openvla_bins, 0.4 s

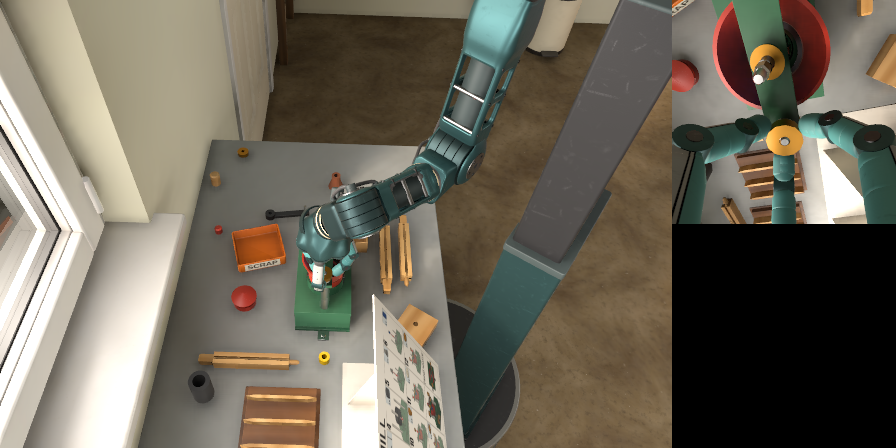R -22 90 1022, -3 63 78, 73 54 -41, 27, tips 0 -21 152, 20 11 152, -19 11 153. Base. Camera 1042, 3 -63 -78

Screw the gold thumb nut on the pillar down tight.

129 128 128 132 29 5 65 128 123 128 133 131 129 124 131 128 128 128 128
